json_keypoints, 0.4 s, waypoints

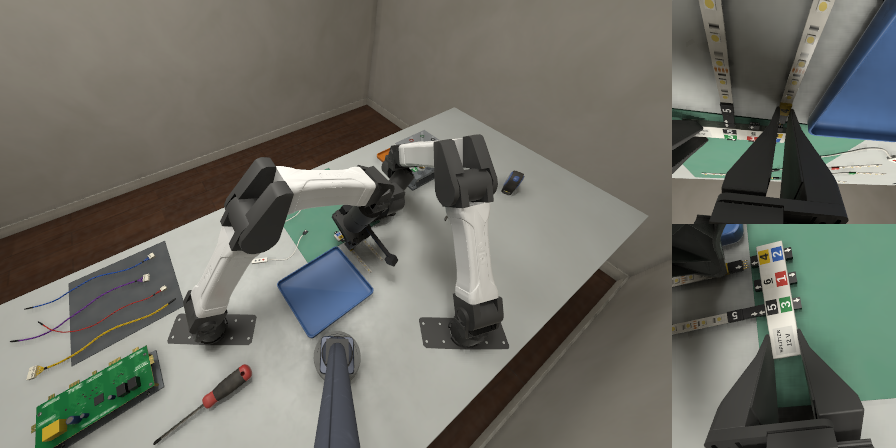R 379 -72 15, -38 52 -76, 80 60 0, 25. L 285 -37 17, 24 29 -93, -61 79 9, 9. Camera -87 1 634, 59 1 -81, 2 -100 0
{"right": {"points": [425.4, -134.4, 106.9, 361.3, -85.6, 15.2, 397.3, -58.8, 15.3]}, "left": {"points": [256.7, -71.7, 128.4, 276.2, -25.3, 18.4, 294.1, -48.3, 15.8]}}

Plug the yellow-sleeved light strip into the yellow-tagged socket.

{"right": {"points": [425.0, -134.6, 106.9, 365.1, -82.5, 15.2, 393.1, -61.7, 15.3]}, "left": {"points": [258.0, -70.2, 128.1, 281.0, -26.7, 18.2, 293.2, -42.5, 16.3]}}
